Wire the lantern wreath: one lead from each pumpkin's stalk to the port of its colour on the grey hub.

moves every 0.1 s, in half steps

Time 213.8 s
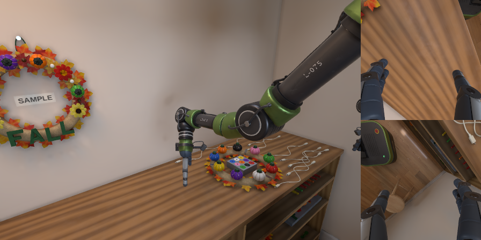C517 R715615450500600500510500599126t500425646i512574647m488574647e704529387 L498615428500600500490500401126t500575645i512426647m488426647e548541376

R502498496 L502498496
B501499504
B505496513
B511491526
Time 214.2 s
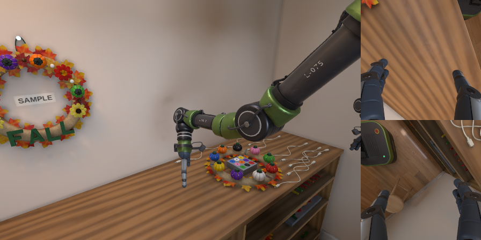C517 R713615452500600500508500600126t500425646i512574647m488574647e703529389 L496615425500600500492500400126t500575645i512426647m488426647e548541375

B517487538
B522483549
B526481559
B529478567
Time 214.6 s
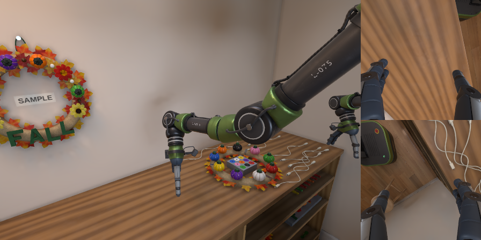C517 R697615472500600500492500600126t500425646i512574647m488574647e698528406 L487615412500600500508500400126t500575645i512426647m488426647e546541371

L501498498 B531477573
B533476576
B534476577
B533477576
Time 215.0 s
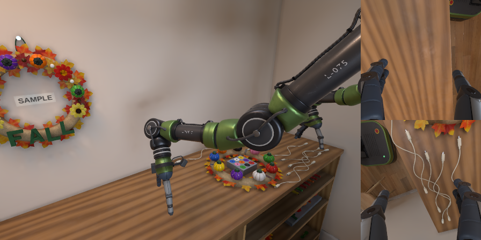C517 R668615495500600500470500595126t500425646i512574647m488574647e684528431 L477615390500600500530500405126t500575645i512426647m488426647e544541363

R502498496 B531478573
B528479567
B525481559
B521484549
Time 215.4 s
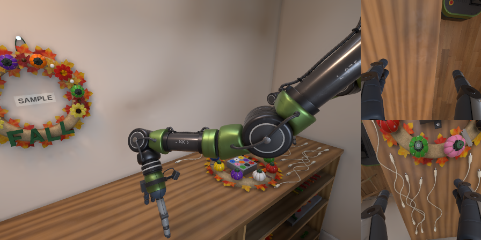C517 R640615510500600500453501588126t500425646i512574647m488574647e668529449 L473615370500600500547500412126t500575645i512426647m488426647e544541355

B516488538
B511492526
B505496513
B502495503
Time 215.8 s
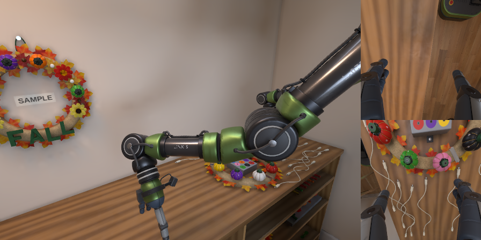C517 R630615513501600500447501585126t500425646i512574647m488574647e660529456 L472615363500600500553500415126t500575645i512426647m488426647e544541352

B503488499
B508478499
B512467500
B515458499
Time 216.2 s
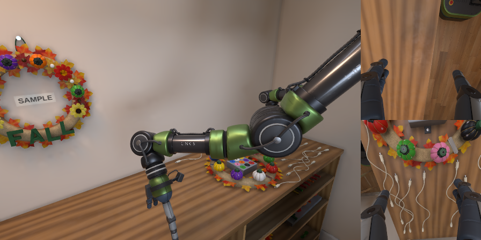C517 R636614518501600500447500585126t500425646i512574647m488574647e665529463 L477616368500600500553500415126t500575645i512426647m488426647e550541359

B518450498
B520444498
B522439499
B522437499
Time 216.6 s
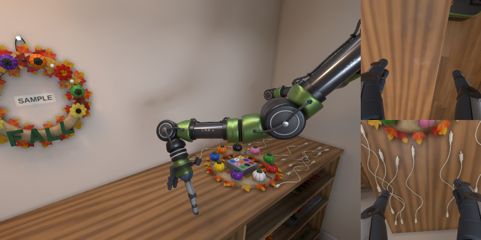C517 R655615542500600500447500585126t500425646i512574647m488574647e681529483 L496615393500600500552500415126t500575645i512426647m488426647e565541379

B522437499
B522438498
B522440498
B520444499
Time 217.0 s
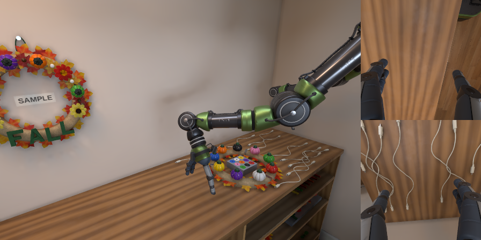C517 R673615564500600500448500585126t500425646i512574647m488574647e700529504 L513615415500600500552500415126t500575645i512426647m488426647e583541402

B517451499
B515458499
B512467499
B508477500
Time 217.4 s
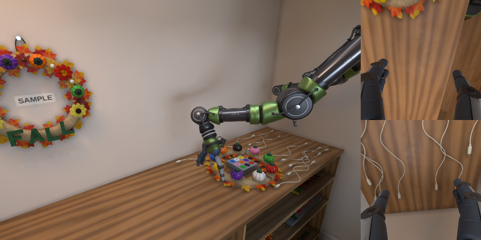C517 R685615579500600499448500585126t500425646i512574647m488574647e712529520 L525615430500600499552500415126t500575645i512426647m488426647e596541417

B504488500
hold
hold
hold
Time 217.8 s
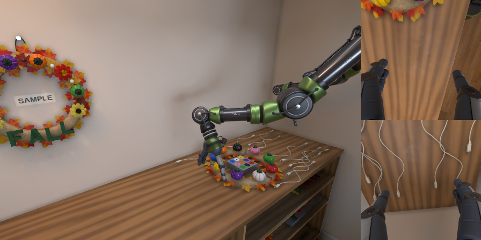C517 R686615579500600500448500585126t500425646i512574647m488574647e714529522 L526615431500600500552500415126t500575645i512426647m488426647e597541420

hold
L506496502
hold
hold
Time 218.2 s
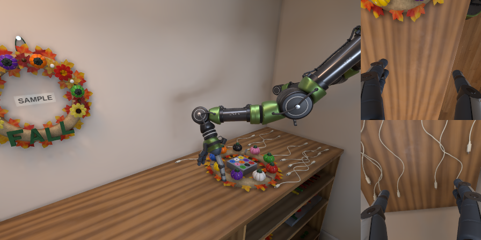C517 R686615579500600500448500585126t500425646i512574647m488574647e714529522 L526615431500600500552500415126t500575645i512426647m488426647e597541420

hold
hold
hold
hold
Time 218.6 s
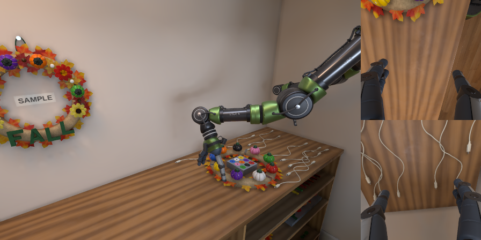C517 R686615579500600500448500585126t500425646i512574647m488574647e714529522 L526615431500600500552500415126t500575645i512426647m488426647e597541420

hold
hold
hold
hold
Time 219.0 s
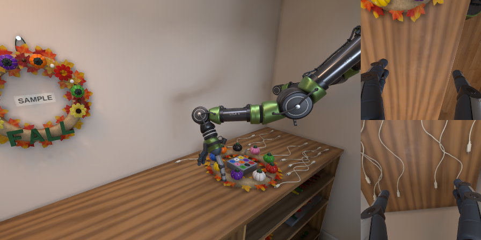C517 R686615579500600500448500585126t500425646i512574647m488574647e714529522 L526615431500600500552500415126t500575645i512426647m488426647e597541420

hold
hold
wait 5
R485498494502490505500t500504500i500496500m500496500 L502490516504508502500t500496500i500504500m500504500
R466498492504478512500t500512500i500488500m500488500 L501484535507518503500t500488500i500512500m500512500
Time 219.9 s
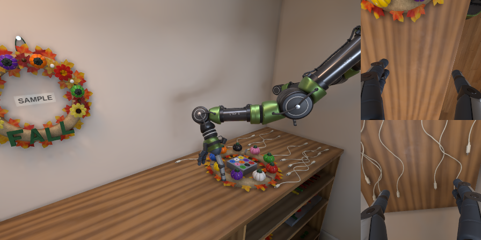C517 R685615579499600500446499584126t500428646i512571647m488571647e714529522 L526615432500600500550501414126t500573646i512429647m488429647e598541420

R449500487506468518500 L500476552511528505500t500488500i500512500m500512500
R443500487506462522500t500511499i500490499m500490499 L501472561516532504500t500489500i500511500m500511500
R437498485508458523500t500511499i500490499m500490499 L503468566516536504500t500489500i500511500m500511500
R436496482508454523500t500511500i500489500m500489500 L507466568516538504500t500489500i500511500m500511500
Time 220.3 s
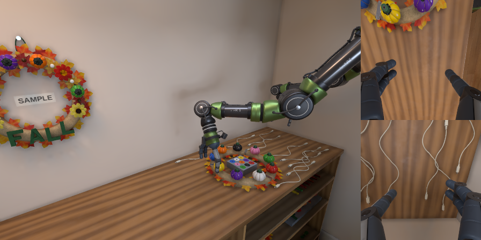C517 R675615577488599502431490571096t500443645i512556646m488556646e712532518 L525611442498600508535508407096t500557646i512444647m488444647e600542422

R437494480508454523500t500512500i500488500m500488500 L509464571515538506500t500489500i500511500m500511500
R436494476508452523500t500513497i500487497m500487497 L512462570515540506500t500489500i500511500m500511500
R440494473506452522500t500512493i500488493m500488493 L515460569515540506500t500489500i500511500m500511500
R441492471507452520500t500513486i500487486m500487486 L517460568513540505500t500489500i500511500m500511500
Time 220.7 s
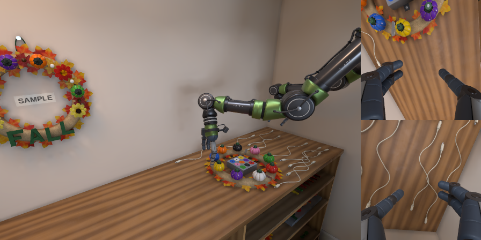C517 R664615574476597501417479551064t500459641i512540642m488540642e711535513 L526605453498599516514516402070t500544646i512457647m488457647e604544424

R444490468508452518500t500512487i500488487m500488487 L522460568512540507500t500489500i500512500m500512500
R445490466508450518500t500511491i500489491m500489491 L523458566510540506500t500488500i500512500m500512500
R446488464508450516500t500511496i500489496m500489496 L526458563510542506500t500488500i500512500m500512500
R448488463508450516500t500510499i500490499m500490499 L527456561510542506500t500494500i500504500m500504500
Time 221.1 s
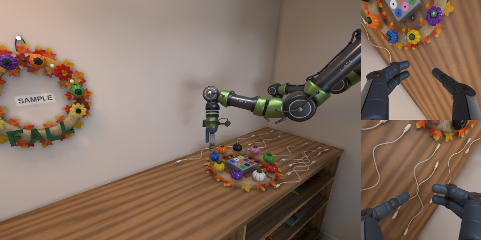C517 R655613569467594497409469526036t500473630i512526631m488526631e710538508 L530599463499598522491522403042t500530646i512471647m488471647e607546426

R451486462509450515500t500506500i500495500m500495500 L530458558510542508500t500488497i500510498m500510498
R454488459507450514500t500505500i500495500m500495500 L530456558510542508500t500496500i500504500m500504500
R459486457507450514500t500503498i500498499m500498499 L533456555508542508500t500489497i500509498m500509498
R461486458508450512500t500510495i500493497m500493497 L536454554508542508500t500476490i500519494m500519494
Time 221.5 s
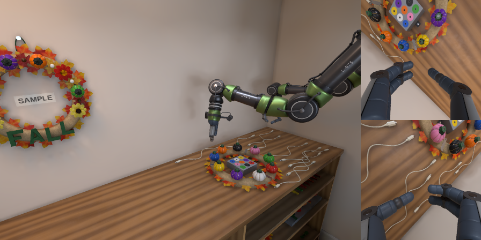C517 R647611562462592491408461499024t500479629i512520630m488520630e709541503 L534592473500596527469525409025t500520644i512478646m488478646e611547428

R465486455509448510500t500503498i500498499m500498499 L537454552505542509500t500495499i500504499m500504499
R465484455509448510500t500507497i500494498m500494498 L538454548505540509500t500509503i500495502m500495502
R467484454510448508500t500496503i500502502m500502502 L539454547504540510500
R472484454510450508500i500502502m500502502 L540454545504540510500
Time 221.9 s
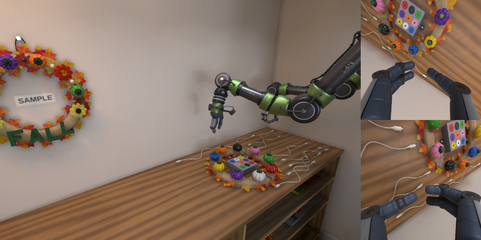C517 R641609555461591484414458472017t500483628i512517629m488517629e709544498 L539586481502596529448525418027t500522645i512478646m488478646e615549429

R473484454510450508500 L543454542504542510500
R476486453510448506500 L544454540504542510500
R478484454511448505500 L545452538504542512500
R481484453511448505500 L546452536504542512500
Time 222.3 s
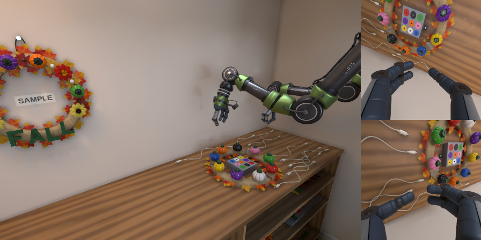C517 R637607548463590478427457447022t500480629i512519631m488519631e710546493 L546578487503595530429523433030t500524645i512477646m488477647e619550430

R485484453511450505500 L547452533501540513500
R486482455512450503500 L548454531501540513500
R490482457513450501500 L547452528500540515500
R490482457514448502500 L548452526500540515500
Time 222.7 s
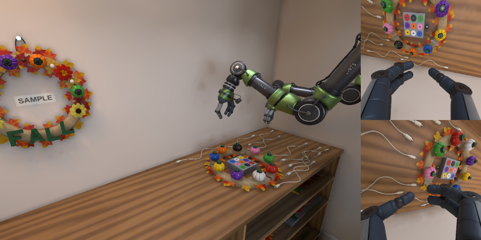C517 R635605542467591475442460429022t500480629i512519631m488519631e711549489 L552572492502595530417518448030t500524645i512477647m488477647e623552430

R492482458514448502500 L548452524500540515500
R495482459515450500500 L549452523500540515500
R497482460516450498500 L550450521499540517500
R498480462516450498500 L551450517499540517500
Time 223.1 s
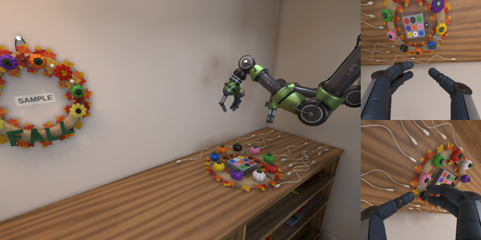C517 R634602535475593474464466413022t500480629i512519631m488519631e712551484 L559565496500596529406510467030t500524645i512477646m488477647e626553430

R498480462518450499500 L550450514499538519500
R499478465519452497500 L551450513499538519500
R501480466519452497500 L549450512498538521500
R503478467519452495500 L550450510498538521500
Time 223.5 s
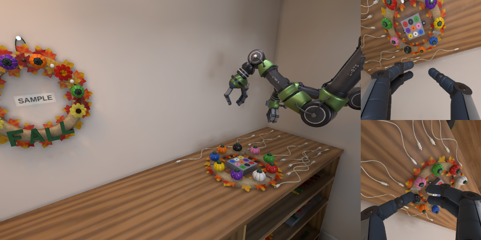C517 R633599529483596479492477403022t500480629i512519631m488519631e714553480 L567556498496596528401498490030t500524645i512477647m488477647e630554430

R504476469519452495500 L549450507498536521500
R506476470522452494500 L548450505498536521500
R504474474522452494500 L549450503498534521500
R506474474522454494500 L548452500500532522500
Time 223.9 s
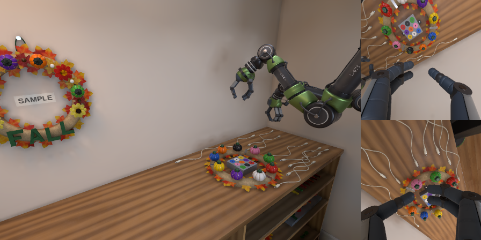C517 R634595525491599487517488402022t500480629i512519631m488519631e717555476 L574549499490595528401487509030t500524645i512477647m488477647e633555429

R506472476525456493500 L544454499500530522500
R507472479525458493500 L538458496498528521500
R507472479525460493500 L529470497498520514500
R507472483522464494500 L516482498
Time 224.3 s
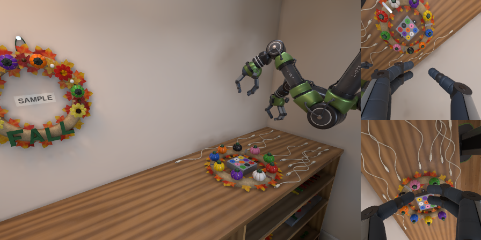C517 R635592522496600497536498407022t500480629i512519631m488519631e720556472 L579543499485594529405478522030t500524645i512477647m488477647e636556428

R505480489515474495500
hold
L503498499
hold
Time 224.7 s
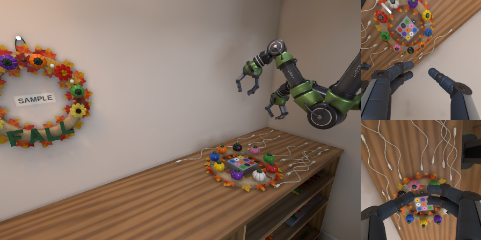C517 R635589521499600503547503412022t500480629i512519631m488519631e721557471 L579542499484594529406477524030t500524645i512477647m488477647e637556428

hold
R503498497
hold
L505496498
L505496498
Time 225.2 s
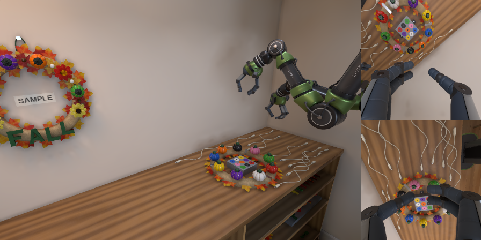C517 R635589521499600503547503412022t500480629i512519631m488519631e721557470 L580542499484594529406477524030t500524645i512477647m488477647e637556428

L505496498
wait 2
R503500499 L503500497
R503506499e497508501 L503508497e500508500
R503518499e497518501 L503518499e499518502
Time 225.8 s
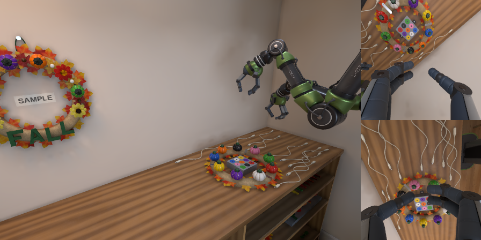C517 R635589521499600503547503412022t500480629i512519631m488519631e721557470 L580542499484594529406477524030t500524645i512477647m488477647e637556428

R503532499e497532501 L503530499e499532502
R503544499e499544502 L503544499e499544502
R501556498e500552500 L503556499e501554498
R501566498e500556500 L503568499e505560493
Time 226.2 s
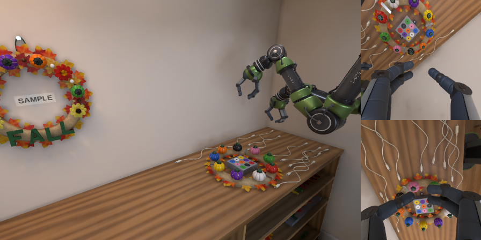C517 R635596521499600503547503412022t500480629i512519631m488519631e721563470 L580549499484594529406477524030t500524645i512477647m488477647e637562428

R501564498e500558500 L503564499e504560495
R503560499e500558500 L503560499e501558498
R503556499e499558502 L503556499e499556502
R503556499e499558502 L503556499e499558502
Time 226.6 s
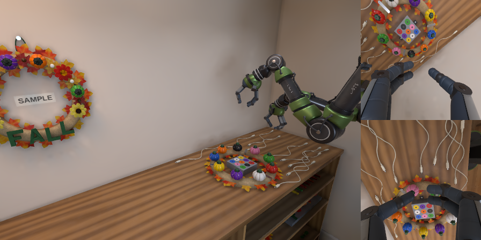C517 R635606521499600503547503412022t500480629i512519631m488519631e721572470 L580559499484594529406477524030t500524645i512477647m488477647e637571427

R503558499e499558502 L503556499e499558502
R503556499e499558502 L503554499e499558502
R503556499e499558502 L503556499e499558502
R503558499e499558502 L503558499e500558500
